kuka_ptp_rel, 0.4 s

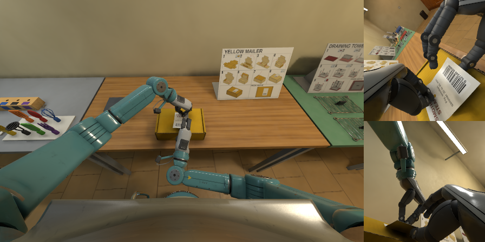R joints 26 6 -83 84 -82 -95 116, 443 -8 118, 93 -4 -37, 34 -32 88, 34, tips 16 18 125, 21 67 125, 4 66 125. L joints 56 11 -55 71 68 -66 -52, 523 -10 92, 15 -1 -99, 1 100 -1, 0, tips 12 -44 120, 22 -42 123, 3 -50 124. Torso joints 348. Base. Head 0 55. Camera 126 0 593, 58 0 -82, 0 -100 0

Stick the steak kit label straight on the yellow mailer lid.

R: PTP_REL {A1 -1.85, A2 0.42, A3 -1.06, A4 1.99, A5 -1.74, A6 -1.54, A7 -1.23}
R: GRIP(26.1)
R: SET_thumb({thumb_x -0.7, thumb_y 6.0, thumb_z 0.7})
L: PTP_REL {A1 0.10, A2 -0.16, A3 0.04, A4 -0.51, A5 0.15, A6 0.03, A7 -0.32}
L: SET_thumb({thumb_x -1.1, thumb_y 0.7, thumb_z -0.4})
L: SET_index({index_x 1.1, index_y -0.1, index_z 0.1})
L: SET_middle({middle_x -0.4, middle_y -1.4, middle_z 0.3})
